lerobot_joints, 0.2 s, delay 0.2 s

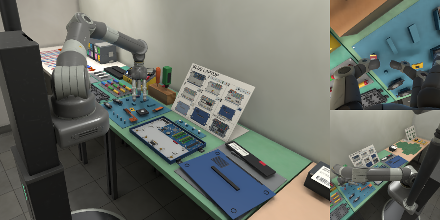R joints -66 69 -53 75 35 75 107, 594 390 50, 0 -2 -100, -53 -85 2, 23, tips 0 -25 158, 30 125 157, 0 22 160, -30 125 156. Torso joints 784. Base. Camera -224 -868 737, 56 68 -47, 79 -61 5
{"j1.pos": -65.9, "j2.pos": 68.6, "j3.pos": -52.9, "j4.pos": 75.4, "j5.pos": 34.5, "j6.pos": 74.7, "j7.pos": 107.2, "grip.pos": 15, "thumb_x.pos": 0.0, "thumb_y.pos": -24.6, "thumb_z.pos": 158.4, "index_x.pos": 30.3, "index_y.pos": 124.8, "index_z.pos": 156.6, "middle_x.pos": 0.0, "middle_y.pos": 22.2, "middle_z.pos": 160.3, "ring_x.pos": -30.3, "ring_y.pos": 125.1, "ring_z.pos": 156.3, "t1.pos": 784.3, "forward.pos": 0.0, "left.pos": 0.0, "turn_left.pos": 0.0}

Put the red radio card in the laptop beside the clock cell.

{"j1.pos": -65.2, "j2.pos": 71.5, "j3.pos": -53.2, "j4.pos": 68.6, "j5.pos": 35.1, "j6.pos": 76.8, "j7.pos": 111.7, "grip.pos": 15, "thumb_x.pos": 0.0, "thumb_y.pos": -24.7, "thumb_z.pos": 158.4, "index_x.pos": 30.3, "index_y.pos": 125.0, "index_z.pos": 156.4, "middle_x.pos": 0.0, "middle_y.pos": 22.3, "middle_z.pos": 160.2, "ring_x.pos": -30.3, "ring_y.pos": 125.5, "ring_z.pos": 155.8, "t1.pos": 784.5, "forward.pos": 0.0, "left.pos": 0.0, "turn_left.pos": 0.0}
